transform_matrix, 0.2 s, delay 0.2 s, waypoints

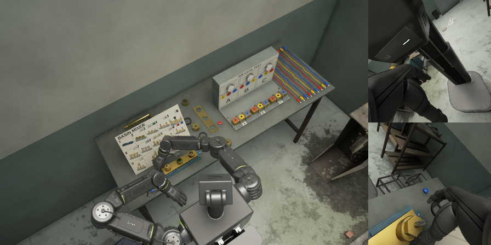R 517 61 75, 0 0 -100, -34 94 0, 64, tips 11 -1 104, 20 76 105, 5 76 105, -8 34 56, -18 33 50. L 263 101 219, 1 0 -100, 89 45 1, 78, tips 12 7 104, 18 -82 106, 4 -85 105, -10 -85 102, -24 -85 87. Base. Camera -189 192 1692, 48 -22 -85, -53 -85 -8
right matrix: -0.942 -0.336 -0.002 0.517 -0.336 0.942 0.000 0.061 0.002 0.001 -1.000 0.075; gripper: 0.064; thumb: 0.011 -0.001 0.104; index: 0.020 0.076 0.105; middle: 0.005 0.076 0.105; ring: -0.008 0.034 0.056; little: -0.018 0.033 0.050
left matrix: -0.454 0.891 0.008 0.263 0.891 0.454 -0.004 0.101 -0.007 0.006 -1.000 0.219; gripper: 0.078; thumb: 0.012 0.007 0.104; index: 0.018 -0.082 0.106; middle: 0.004 -0.085 0.105; ring: -0.010 -0.085 0.102; little: -0.024 -0.085 0.087
base: 0.000 0.000 0.000

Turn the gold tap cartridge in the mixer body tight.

right matrix: -0.943 -0.332 -0.003 0.500 -0.332 0.943 -0.001 0.047 0.003 0.001 -1.000 0.075; thumb: 0.018 0.000 0.104; little: -0.018 0.033 0.049
left matrix: -0.452 0.892 0.006 0.263 0.892 0.452 0.001 0.100 -0.002 0.006 -1.000 0.220; thumb: 0.013 0.008 0.104; index: 0.018 -0.085 0.105; little: -0.023 -0.085 0.088
base: -0.001 0.000 0.000
